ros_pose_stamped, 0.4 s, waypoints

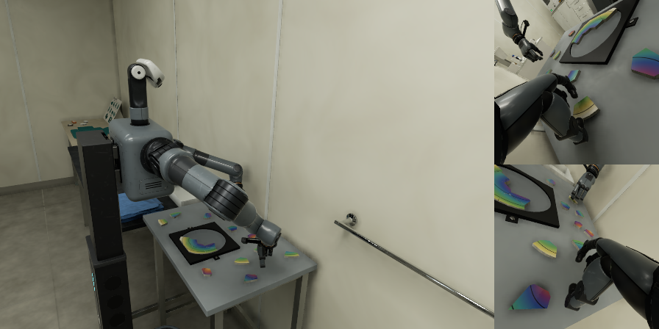R 419 -297 48, 0 0 -100, 58 81 0, 29, tips 17 15 108, 27 77 109, 6 43 74, -13 40 66. L 539 121 18, 8 -8 -99, 49 87 -3, 26, tips 18 -17 107, 27 -76 109, 6 -44 75, -13 -41 67. Base. Camera -241 -1179 854, 51 79 -34, 85 -53 4
right_pose: {position: {x: 0.4190, y: -0.2971, z: 0.0479}, orientation: {x: -0.306, y: -0.952, z: -0.001, w: 0.002}}
right_gripper: {position: 0.0287}
right_thumb: {thumb_x: 0.0173, thumb_y: 0.0150, thumb_z: 0.1080}
right_index: {index_x: 0.0267, index_y: 0.0771, index_z: 0.1094}
right_middle: {middle_x: 0.0056, middle_y: 0.0433, middle_z: 0.0743}
right_ring: {ring_x: -0.0131, ring_y: 0.0403, ring_z: 0.0663}
left_pose: {position: {x: 0.5393, y: 0.1214, z: 0.0184}, orientation: {x: 0.251, y: 0.966, z: -0.028, w: 0.050}}
left_gripper: {position: 0.0261}
left_thumb: {thumb_x: 0.0175, thumb_y: -0.0171, thumb_z: 0.1073}
left_index: {index_x: 0.0266, index_y: -0.0755, index_z: 0.1090}
left_middle: {middle_x: 0.0056, middle_y: -0.0437, middle_z: 0.0750}
left_ring: {ring_x: -0.0131, ring_y: -0.0407, ring_z: 0.0666}
base: {forward: 0.0000, left: 0.0000, turn_left: 0.000}

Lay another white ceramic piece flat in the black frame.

right_pose: {position: {x: 0.4187, y: -0.2972, z: 0.0479}, orientation: {x: -0.306, y: -0.952, z: -0.001, w: 0.002}}
right_gripper: {position: 0.0288}
right_thumb: {thumb_x: 0.0166, thumb_y: 0.0149, thumb_z: 0.1077}
right_index: {index_x: 0.0269, index_y: 0.0769, index_z: 0.1094}
right_middle: {middle_x: 0.0056, middle_y: 0.0433, middle_z: 0.0744}
right_ring: {ring_x: -0.0133, ring_y: 0.0404, ring_z: 0.0656}
left_pose: {position: {x: 0.5377, y: 0.1215, z: 0.0082}, orientation: {x: 0.251, y: 0.966, z: -0.028, w: 0.050}}
left_thumb: {thumb_x: 0.0175, thumb_y: -0.0169, thumb_z: 0.1072}
left_index: {index_x: 0.0270, index_y: -0.0755, index_z: 0.1089}
left_middle: {middle_x: 0.0056, middle_y: -0.0439, middle_z: 0.0746}
left_ring: {ring_x: -0.0135, ring_y: -0.0406, ring_z: 0.0667}
